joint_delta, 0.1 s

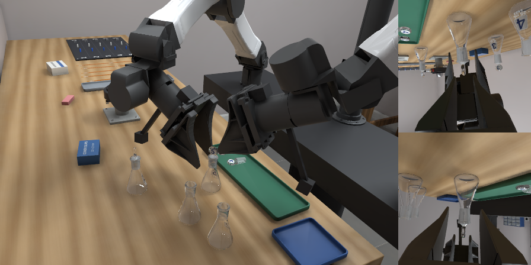R joints 31 52 65 65 34 -90, 398 44 63, -45 70 -55, -85 -52 3, 45. L joints 23 -4 147 -21 61 -17, 370 89 106, 49 -74 -47, 83 56 0, 24. Camera 653 541 417, -39 -79 -47, -91 42 4

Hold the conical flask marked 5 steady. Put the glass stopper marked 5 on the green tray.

R513503510472487516500 L516538500464510508500
